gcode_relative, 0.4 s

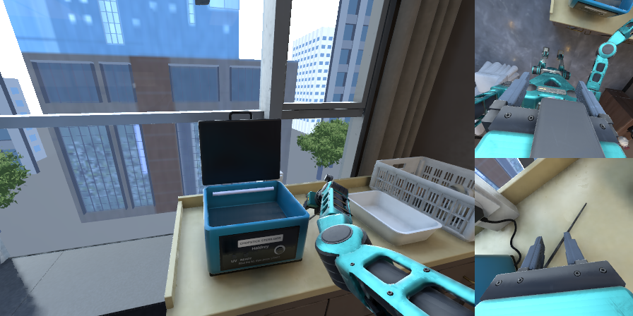R 701 -459 64, 66 -15 -74, -37 -92 -14, 40. L 283 23 592, 0 0 -100, 0 -100 0, 94. Camera 131 -20 523, 92 -20 -34, -21 -98 0

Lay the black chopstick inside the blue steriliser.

T1 G91 G1 X3.9 Y6.3 Z-38.5
